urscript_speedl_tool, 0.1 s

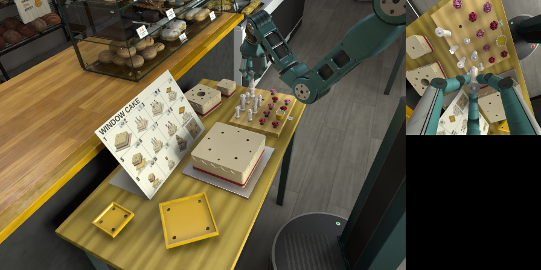R 149 586 1024, 0 100 1, 8 1 -100, 14, tips 0 -16 152, 13 8 152, -13 7 152. Base. Camera 782, -5 65 76, 100 7 0

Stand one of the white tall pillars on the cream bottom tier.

speedl(in_tool([-0.149, 0.197, 0.014, -0.01, -0.07, -0.15]), a=5)
rq_move(255)
set_thumb([0.000, 0.000, 0.000])
set_index([0.000, 0.000, 0.000])
set_middle([0.000, 0.000, 0.000])
set_base([0.000, 0.000, 0.00])
